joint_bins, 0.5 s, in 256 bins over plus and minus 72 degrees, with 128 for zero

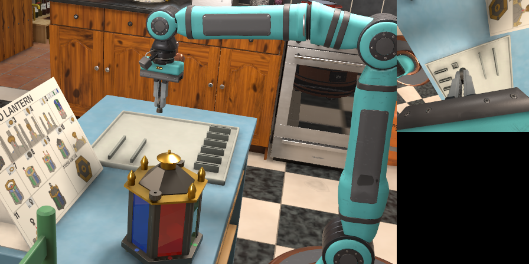R joints 24 -1 99 0 82 92, 591 -242 222, 0 -1 -100, 89 -45 0, 6. Camera 789 1118 731, -21 -89 -39, -98 19 8

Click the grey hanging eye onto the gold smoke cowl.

107 124 126 128 134 148 1
